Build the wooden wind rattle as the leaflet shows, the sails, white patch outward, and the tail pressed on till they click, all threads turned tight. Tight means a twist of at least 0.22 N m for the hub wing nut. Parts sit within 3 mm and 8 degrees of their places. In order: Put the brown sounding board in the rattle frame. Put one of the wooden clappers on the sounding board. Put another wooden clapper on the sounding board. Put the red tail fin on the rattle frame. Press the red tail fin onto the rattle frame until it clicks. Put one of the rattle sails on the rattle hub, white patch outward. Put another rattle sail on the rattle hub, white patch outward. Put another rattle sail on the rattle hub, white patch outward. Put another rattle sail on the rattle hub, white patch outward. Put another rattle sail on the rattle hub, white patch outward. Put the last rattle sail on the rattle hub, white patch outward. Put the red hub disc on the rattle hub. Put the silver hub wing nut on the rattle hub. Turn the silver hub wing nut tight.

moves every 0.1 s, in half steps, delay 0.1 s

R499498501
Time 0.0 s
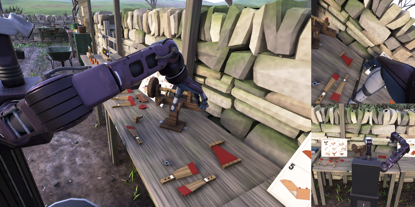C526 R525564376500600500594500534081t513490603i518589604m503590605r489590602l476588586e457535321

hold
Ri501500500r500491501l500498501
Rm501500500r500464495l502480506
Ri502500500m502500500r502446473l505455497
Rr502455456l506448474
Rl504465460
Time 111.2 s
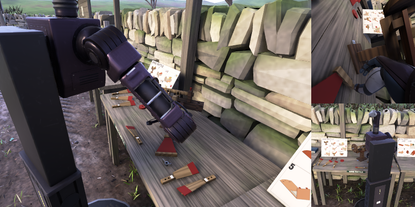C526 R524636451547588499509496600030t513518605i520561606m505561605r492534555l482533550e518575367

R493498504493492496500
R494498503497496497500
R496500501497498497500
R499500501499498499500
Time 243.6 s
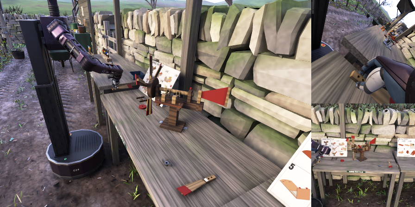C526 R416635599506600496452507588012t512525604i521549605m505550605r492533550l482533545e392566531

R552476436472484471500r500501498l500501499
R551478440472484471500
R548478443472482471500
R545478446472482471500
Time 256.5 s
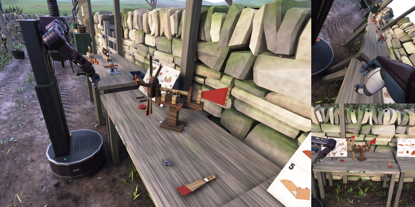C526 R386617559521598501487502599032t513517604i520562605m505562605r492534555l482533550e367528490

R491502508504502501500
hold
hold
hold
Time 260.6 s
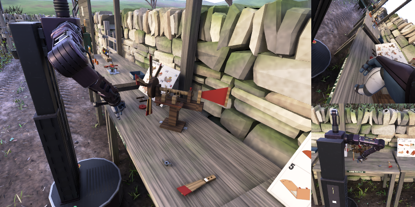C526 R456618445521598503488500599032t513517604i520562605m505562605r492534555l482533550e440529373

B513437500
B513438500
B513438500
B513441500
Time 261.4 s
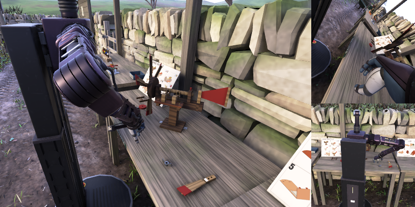C526 R483618400521598503488500599032t513517604i520562605m505562605r492534555l482533550e467529328

B511450501
B510453500
B509455500
B509458500
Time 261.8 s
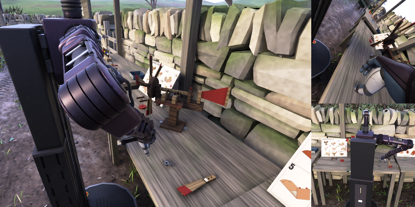C526 R493618384521598503488499599032t513517604i520562605m505562605r492534555l482533550e475529315

B508461500
B508463500
B507468500
B506471500
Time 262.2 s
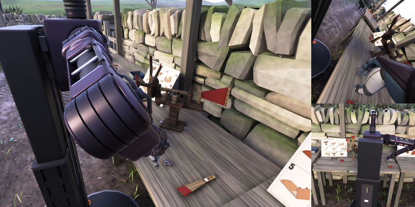C526 R503618367521598503487499599032t513517604i520562605m505562605r492534555l482533550e486529297

B505474500
B505478500
B504481500
B503485500
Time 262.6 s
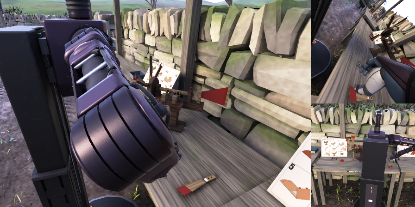C526 R509618358521598503488499599032t513517604i520562605m505562605r492534555l482533550e492529288

B502489500
B502493500
B501496500
hold
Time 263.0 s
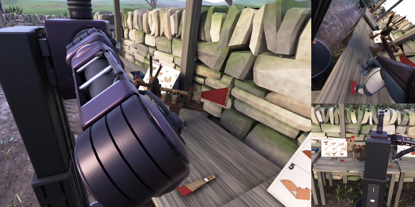C526 R511618355521598503487500599032t513517604i520562605m505562605r492534555l482533550e494529285

hold
R501500504
R515506510500496500500
R532514519500492500500
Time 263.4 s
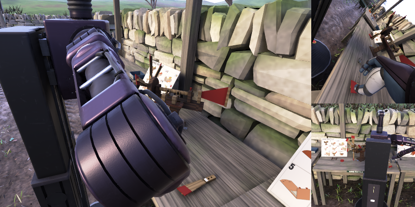C526 R512618355521598503487500599032t513517604i520562605m505562605r492534555l482533550e494530285

R555522531500488500500
R570526541500486500500
R585530548500482500500
R590532550499482499500
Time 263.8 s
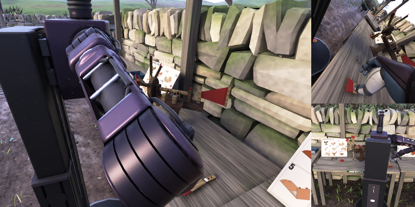C526 R523623361520598505479499598032t513517604i520562605m505562605r492534555l482533550e502538291

R591534551499480499500
R591534551500480500500
R587532550500482500500
R581530547500482500500
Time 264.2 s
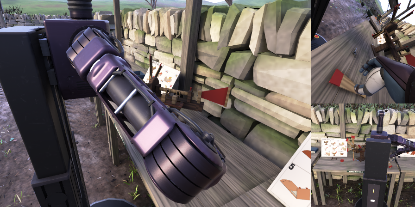C526 R541629371519598507466499594032t513517604i520562605m505562605r492534555l482533550e512550304

R570526538499484499500
R557520531499488499500
R541514522500492497500
R522510515
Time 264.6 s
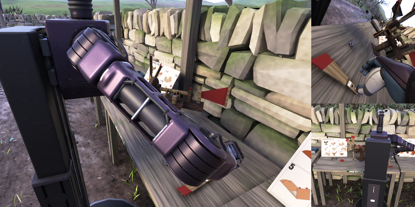C526 R554634378518598509457500590032t513517604i520562605m505562605r492534555l482533550e518557316

R513504507499498499500
R507502504e510498510
hold
R501500501
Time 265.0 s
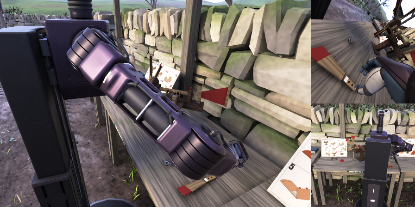C526 R556635379518598509455500589032t513517604i520562605m505562605r492534555l482533550e519558319

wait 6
R497498500
hold
hold
hold
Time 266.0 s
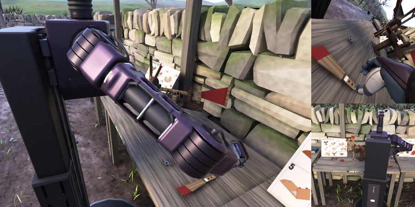C526 R557635379519598509455500590032t513517604i520562605m505562605r492534555l482533550e520557319

R501520504500498500500
R503540506
R507556507
R508556506
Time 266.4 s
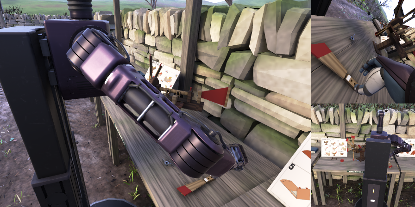C526 R558642380518598509455500589032t513517604i520562605m505562605r492534555l482533550e519562323

R504550504
R500540503
R499522501
R499508501
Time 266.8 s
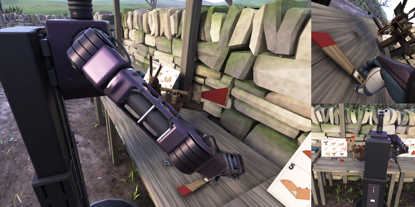C526 R558650380518598509455500589032t513517604i520562605m505562605r492534555l482533550e519567330

hold
hold
Rt500504500i500496500m500496500
hold
Rt500504500i500496500m501496500
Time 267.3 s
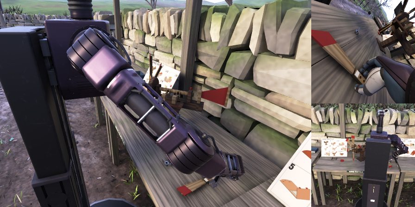C526 R558650380519598509455500589027t513520604i520559605m505559605r492534555l482533550e519567330

Rt500503500i500496500m501496500
Rt500503500i500496500m500496500
Rt500503500i500496500m500495500
Rt500503500i500496500m500495500
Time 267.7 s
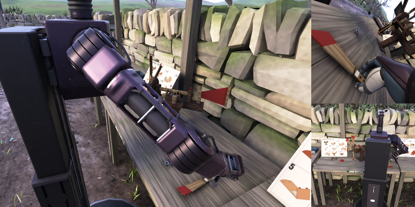C526 R558650380519598509455500589020t513522604i520555605m505555605r492534555l482533550e519567330

Rt500503500i500496500m500495500
Rt500504500i500496500m500495500
Rt500499500i500495500m500501500
Rt501509498i499497499m500496498r500500499
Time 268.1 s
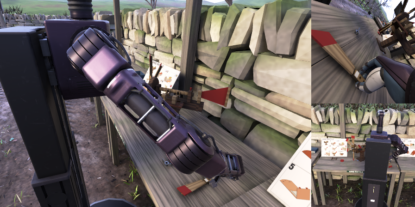C526 R558650380519598509455500589015t513523605i520552605m506551606r492534555l482533550e519567330

Rt502519494i498493497m499492496r500500498l500500498
R499496501t503527489i498490495m499488494r500500497
R499478501t502524490m499489495l501500498
R497452500t502524490i498488495m499488494r500500498l501501498
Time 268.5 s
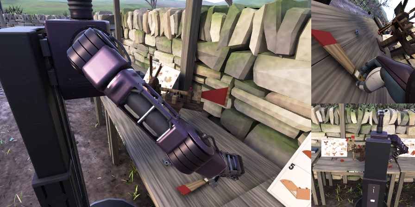C526 R558649380518598509455500589012t513526604i520552605m505551605r492534553l482533548e519566329

R494424494499500496500t502523491i498487496r500500498e509446444
R493408484496500493500r500500498l500500498
R492408463488502484500
R494416448481502477500i498487495m500488495r500500498l500500498
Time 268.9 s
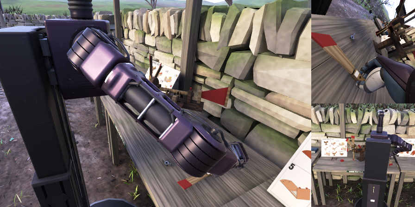C526 R558633377524597505455506589012t513526604i520551606m504551605r492534551l482533546e520554316

R494428436475502471500
R494436433474504470500
R496444432474504467500r500501498l500501499
R497452431474504467500
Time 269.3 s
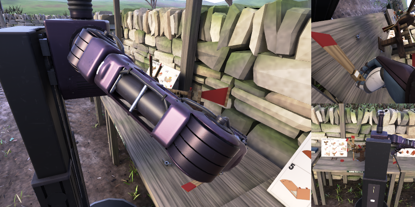C526 R558620363544589489461530587012t513526604i520551605m504550605r492534549l482534544e515541303

R497462433474504467500
R497468431472504468500
R498472432474504467500t501524491r500501499l500501499
R500478431474504467500
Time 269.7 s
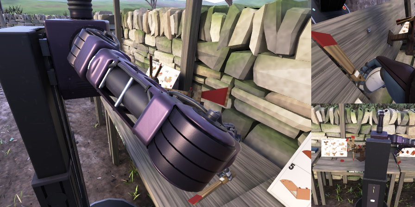C526 R558613349561574473473552581012t513526604i520551605m504550605r492535548l482534544e508536295

R498480432474504467500
R497482431472504468500
R498484432471504467500
R500486431472504466500
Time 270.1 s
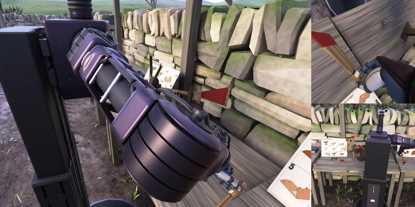C526 R559609336573556462486568572012t512526604i520551605m504550605r492535547l482535543e503533291

R501486432474502467500
R501486432474502467500
R500486431472504468500
R500486431474504467500
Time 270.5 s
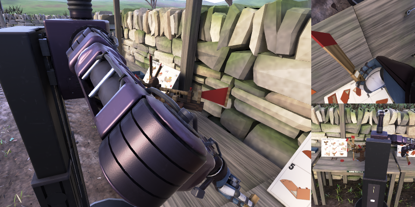C526 R559606322582531452504580559012t512526604i520551605m504550605r492535547l482535543e498531287

R501486432474504467500
R501488435474504470500
R501490443476502473500
R501492452481502477500
